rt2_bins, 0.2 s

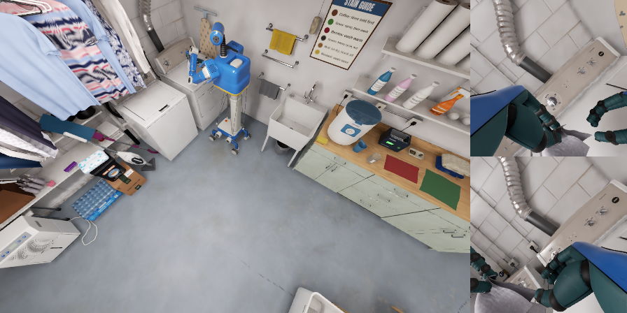R 615 -70 1131, 36 93 0, 93 -36 0, 19, tips 15 30 124, 21 64 125, 4 65 125. L 609 -11 1211, 30 -5 -95, -95 7 -30, 0, tips 13 -31 125, 22 -45 124, 3 -46 125. Base. Camera -995 1319 2350, 27 -40 -88, -82 -57 1

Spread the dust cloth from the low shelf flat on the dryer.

0 132 140 129 128 128 128 195 128 123 129 128 131 129 128 131 129 128 128 128 128 128 128 255 128 128 128 128 128 128 128 128 128 128 128 128
